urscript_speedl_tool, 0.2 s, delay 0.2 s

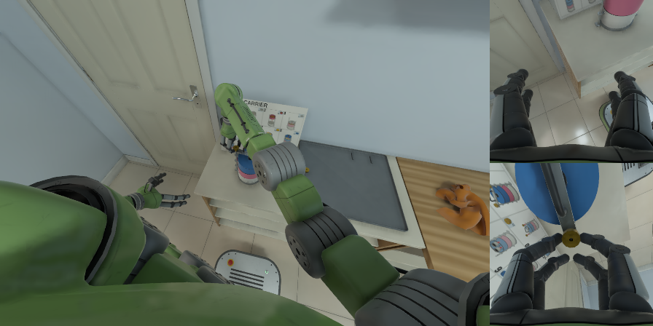R -55 577 487, -1 100 0, -60 -1 -80, 23, tips 19 -19 147, 18 20 146, -18 10 144, -18 -11 144. L -301 632 298, 39 68 62, 77 13 -62, 126, tips 18 74 147, 18 -74 147, -18 -74 147, -18 74 147. Base. Camera 766, 0 83 56, 100 0 0

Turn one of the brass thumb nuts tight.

speedl(in_tool([0.003, -0.029, 0.000, 0.01, 0.00, 1.55]), a=5) # right
rq_move(237) # right
set_thumb([0.000, -0.011, 0.004]) # right
set_index([0.000, 0.020, 0.007]) # right
set_middle([0.000, 0.000, 0.000]) # right
set_ring([0.000, 0.000, 0.000]) # right
speedl(in_tool([0.000, 0.000, 0.000, 0.00, 0.00, 0.00]), a=5) # left
rq_move(0) # left
set_thumb([0.000, 0.000, 0.000]) # left
set_index([0.000, 0.000, 0.000]) # left
set_middle([0.000, 0.000, 0.000]) # left
set_ring([0.000, 0.000, 0.000]) # left
set_base([0.000, 0.000, 0.00])
